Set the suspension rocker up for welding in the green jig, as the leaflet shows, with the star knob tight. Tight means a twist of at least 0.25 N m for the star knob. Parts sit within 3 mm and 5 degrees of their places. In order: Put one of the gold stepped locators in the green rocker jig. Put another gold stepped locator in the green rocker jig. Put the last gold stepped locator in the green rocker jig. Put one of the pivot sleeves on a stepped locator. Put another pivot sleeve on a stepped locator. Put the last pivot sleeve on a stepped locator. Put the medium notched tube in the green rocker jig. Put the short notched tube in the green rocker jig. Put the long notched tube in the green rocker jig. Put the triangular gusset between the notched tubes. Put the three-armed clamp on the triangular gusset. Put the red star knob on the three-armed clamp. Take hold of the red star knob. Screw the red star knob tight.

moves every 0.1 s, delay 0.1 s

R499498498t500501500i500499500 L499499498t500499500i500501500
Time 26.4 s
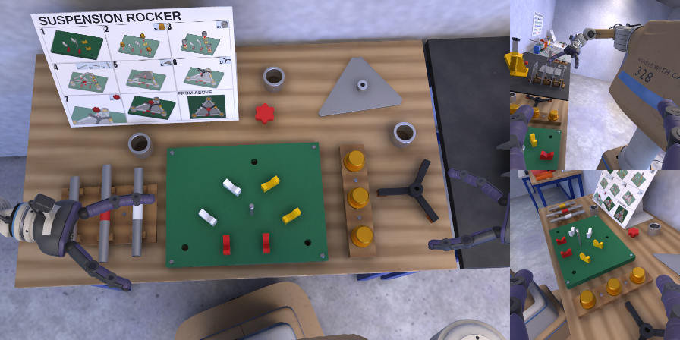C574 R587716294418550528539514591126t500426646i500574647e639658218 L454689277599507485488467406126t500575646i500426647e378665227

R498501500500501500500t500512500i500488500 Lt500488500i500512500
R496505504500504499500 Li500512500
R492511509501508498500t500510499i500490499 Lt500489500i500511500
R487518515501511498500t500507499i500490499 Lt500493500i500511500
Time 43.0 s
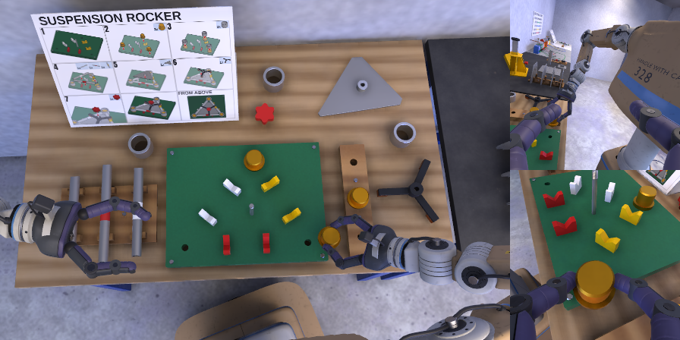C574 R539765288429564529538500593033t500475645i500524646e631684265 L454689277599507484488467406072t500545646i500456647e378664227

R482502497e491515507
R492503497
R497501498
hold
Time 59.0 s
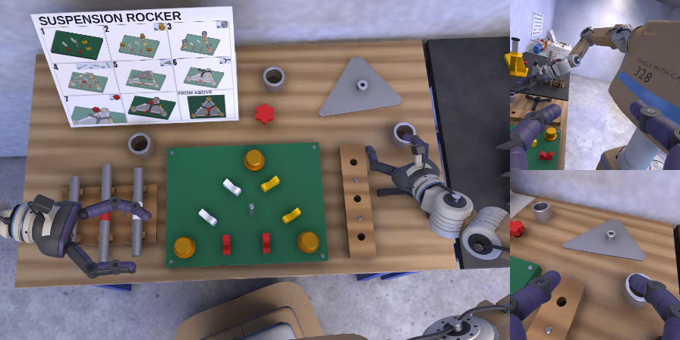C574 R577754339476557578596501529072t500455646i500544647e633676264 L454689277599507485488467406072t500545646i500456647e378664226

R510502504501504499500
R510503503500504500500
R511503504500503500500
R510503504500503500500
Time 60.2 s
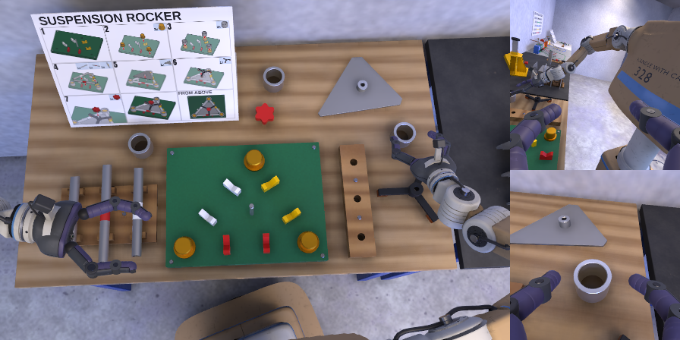C574 R593769347488557581599500514072t500455646i500544647e631688261 L454689277599507485488467406072t500545646i500456647e378664226

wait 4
R499498498
hold
R499498498
hold
hold
R499501500t500505500i500495500
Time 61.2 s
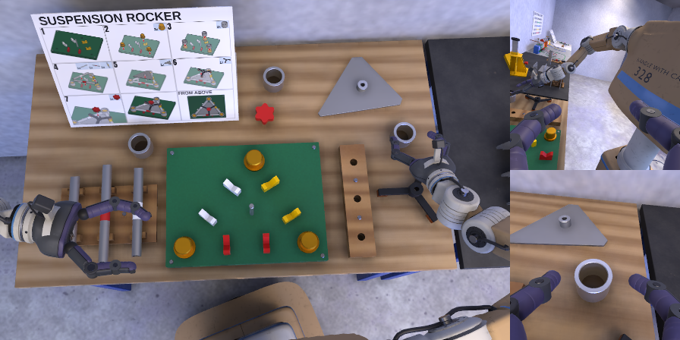C574 R593769346488557581599500514072t500455646i500544647e631688261 L454689277599507485488467406072t500545646i500456647e378664226

R498504502i500493500
R498510506i500496500
R497515508500501500500t500507499i500490499
R497517509t500501500i500501500
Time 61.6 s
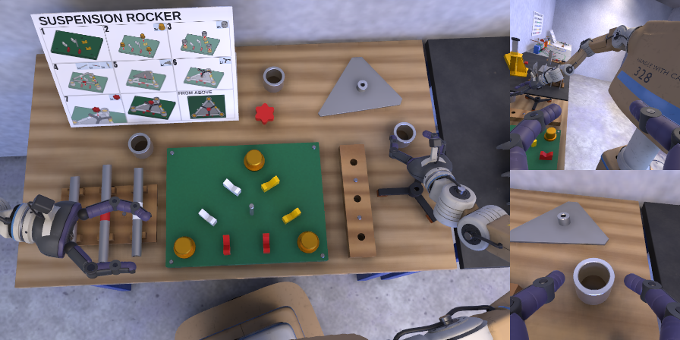C574 R593773349489557581599500514060t500461646i500538646e629694261 L454689277599507485488467406072t500545646i500456647e378664226

R497516508t500499500i500501500
R498512506
R498507503499500500500
Ri500501500
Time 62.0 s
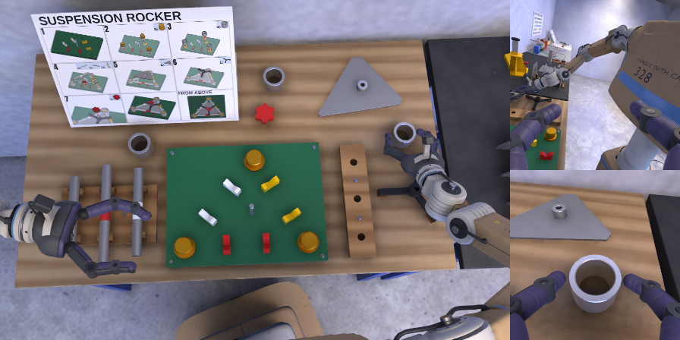C574 R592779352489557581599500513061t500461646i500538646e626700262 L454689277599507485488467406072t500545646i500456647e378664226

hold
R500498499
Rt500505500i500495500
hold
Rt500505500i500495500
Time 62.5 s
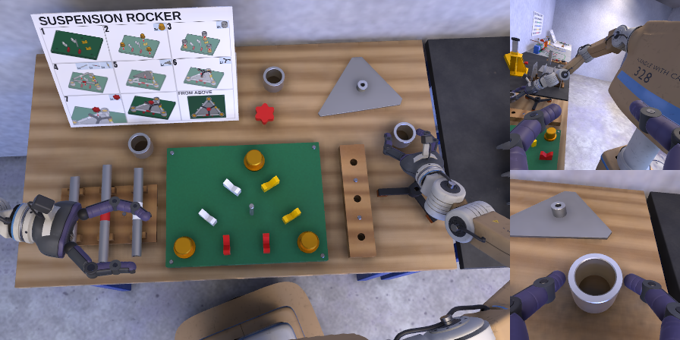C574 R592780353489558581599500513060t500461646i500538646e625701262 L454689277599507485488467406072t500545646i500456647e378664226

Rt500505500i500495500
Rt500505500i500495500
Rt500503499
Rt500509498i500485497
Rt500517496i500475493
Rt500519495i500472491
Rt500521495i500471491
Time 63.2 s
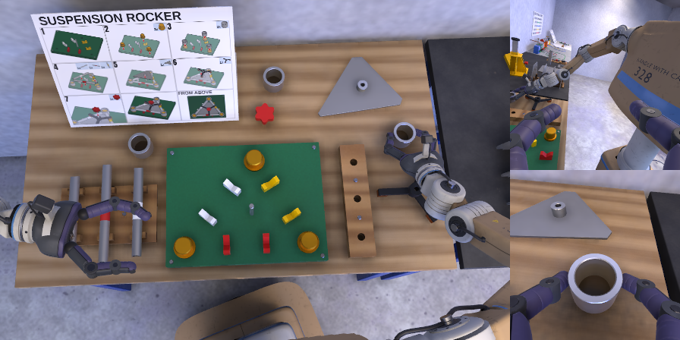C574 R592780353489558581599500513048t500468646i500532646e625701262 L454689277599507485488467406072t500545646i500456647e378664226

Rt500520494
hold
hold
R500491499
R499482498
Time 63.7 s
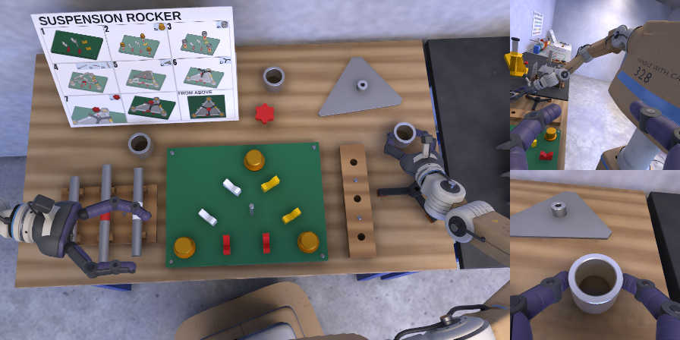C574 R592779352489558581599500514047t500468646i500532646e625700262 L454689277599507485488467406072t500545646i500456647e378664226

R497468496501499500500
R493458491501496500500
R487457484500493500500
R480463477500490500500
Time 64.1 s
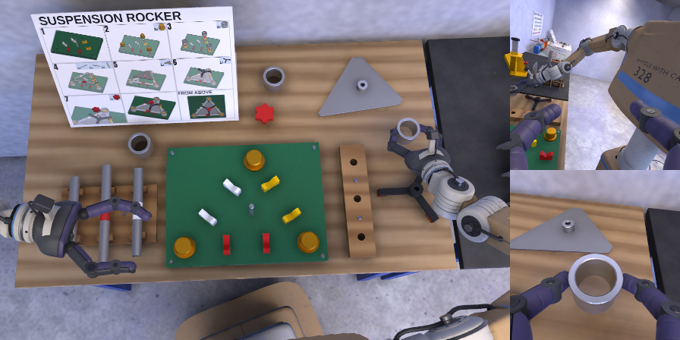C574 R590766350486557581599500517047t500468646i500532646e630691262 L454689277599507484488467406072t500545646i500456647e377664226

R473476469500486500500
R468488464500483500500
R466495462501482501500
R466498461501482500500
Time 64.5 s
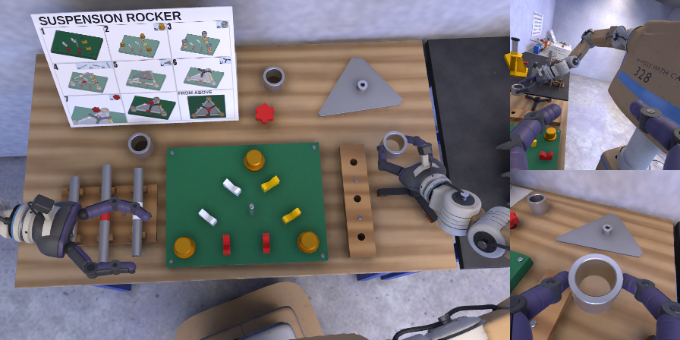C574 R575758335467558575591500541047t500468646i500532646e634678261 L454689277599507484488467406072t500545646i500456647e378664226

R466498461500482500500
R465498460500481500500
R466498462501481501500
R466498461500482501500
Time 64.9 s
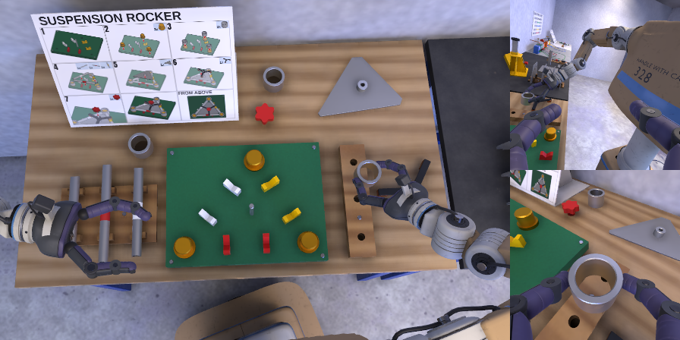C574 R560758318448557563577500564047t500468646i500532646e634678260 L454689277599507484488467406072t500545646i500456647e378664226

R465498461500482500500
R465498461500482500500
R466500461500482500500
R466503462500482500500
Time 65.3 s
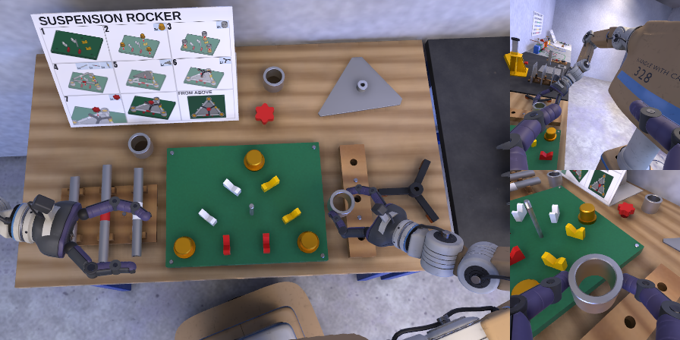C574 R546758303435557550560499580047t500468646i500532646e634681260 L454689277599507484488467406072t500545646i500456647e378664226

R470506466499484500500
R476506472499487501500
R483504480500490501500
R489501487500494500500
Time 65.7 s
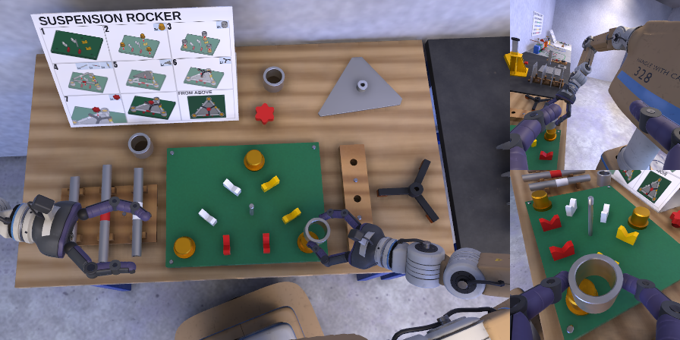C574 R533762289425557533540500592047t500468646i500532646e632690258 L454689277599507485488467406072t500545646i500456647e378664226

R495499494
R499498497500499500500
R500498499
hold
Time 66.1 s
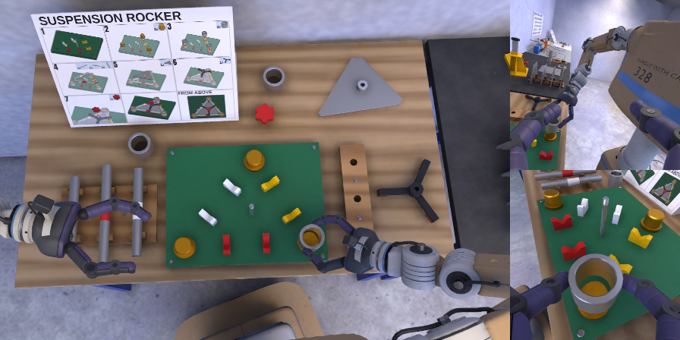C574 R532762288424558531538500593047t500468646i500532646e632690258 L454689277599507484488467406072t500545646i500456647e378664226

R500498499
R500500498
R500502498
R500504499
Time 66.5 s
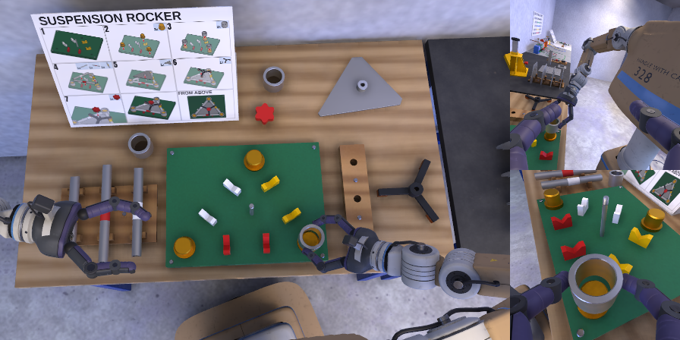C574 R532763288424557531538500593047t500468646i500532646e632691258 L454689277599507485488467406072t500545646i500456647e378664226

R501506499
R500508499499500499500
R500510498
R500511499500500500500
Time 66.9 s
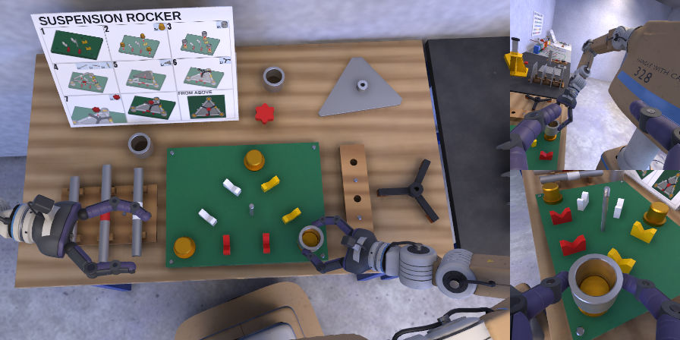C574 R532766288425558530538501593047t500468646i500532646e631693258 L454689277599507485488467406072t500545646i500456647e378664226

R500511498
R500509498
R500506499
R500501499
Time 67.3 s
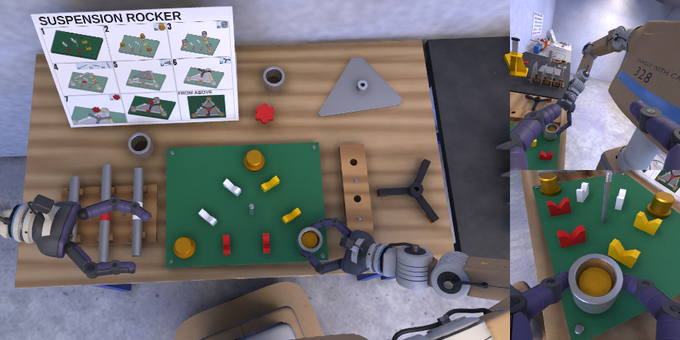C574 R532772288424558530538501593047t500468646i500532646e630697257 L454689277599507485488467406072t500545646i500456647e378664226

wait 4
R500499499t500515496i500478494
Rt500505499i500492499
Rt500499500i500501500
Rt500497500i500503500
Rt500495500i500505500
Rt500495500i500505500
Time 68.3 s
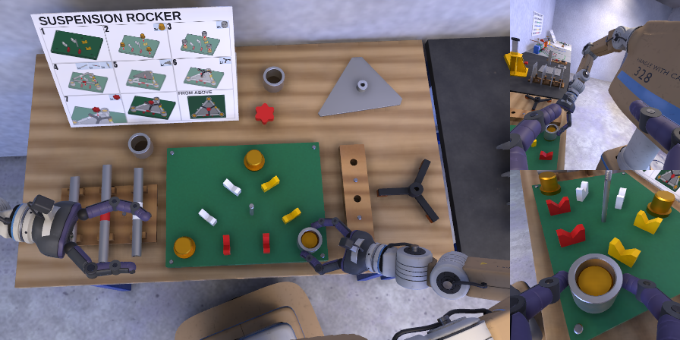C574 R532772288424558530538500593053t500465646i500534647e629697256 L454689277599507485488467406072t500545646i500456647e378664227

Ri500503500
hold
R500498499t500498500i500502500
R500491499
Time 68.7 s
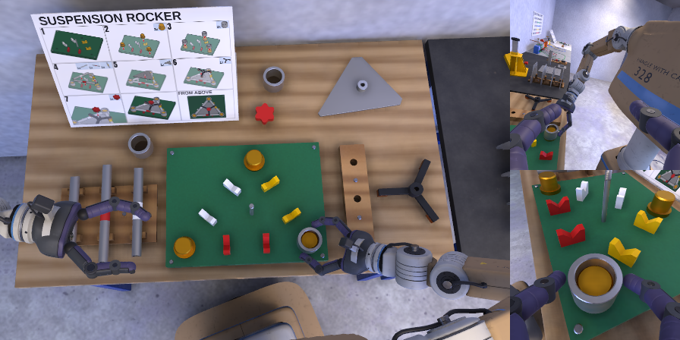C574 R532772288424558530538500593061t500461646i500538647e629697256 L454689277599507484488467406072t500545646i500456647e378664226

R500482499i500502500
R499469499
R499460502500501500500t500495500i500505500
R498466512501503500500i500505500
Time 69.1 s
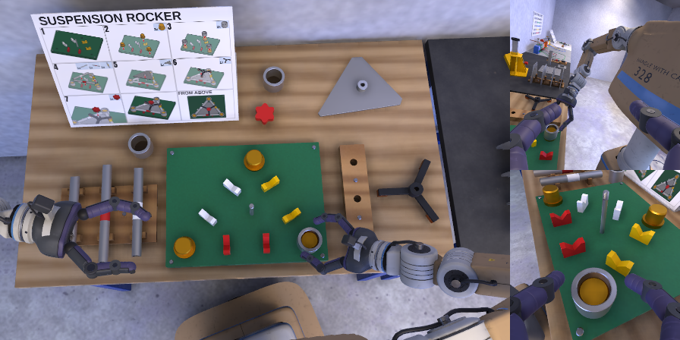C574 R532760289425558531538500592065t500459646i500540647e632689259 L454689277599507484488467406072t500545646i500456647e378664226

R496476524501505501500
R494486539501508501500
R493495549501509501500
R493498553501510501500
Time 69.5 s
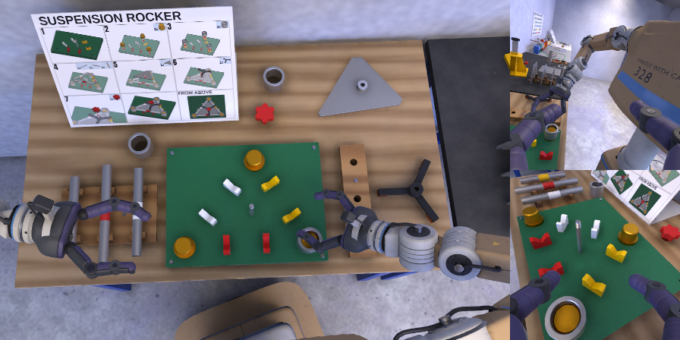C574 R530754305428557539548500588072t500455646i500544647e630690262 L454689277599507485488467406072t500545646i500456647e378664227

R493499553500511501500
R493499552500511501500
R493498552501511501500e479519517
R493498550501511501500
